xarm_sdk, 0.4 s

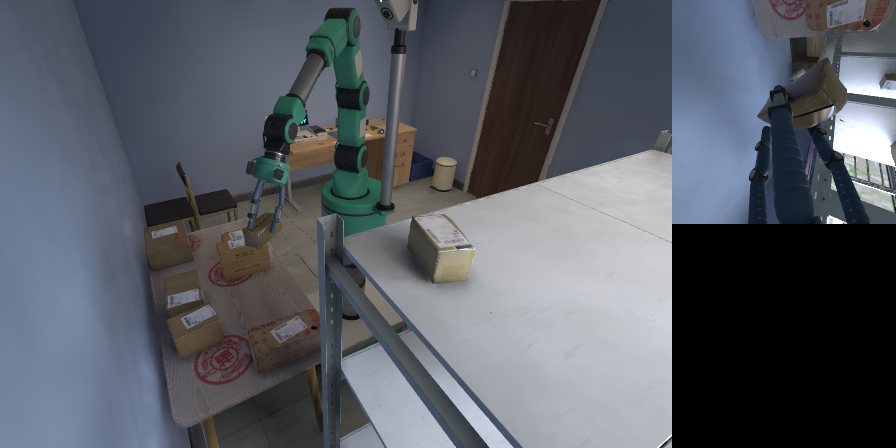R 616 415 642, 44 31 -84, -68 -49 -54, 70. Camera 843 1280 1190, -42 -73 -53, -87 50 0
arm.set_servo_cartesian([616.2, 415.3, 641.6, -147.2, -0.3, -54.5])
arm.set_gripper_position(463)

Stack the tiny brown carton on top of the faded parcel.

arm.set_servo_cartesian([620.9, 481.5, 725.0, -147.1, 0.0, -50.3])
arm.set_gripper_position(456)
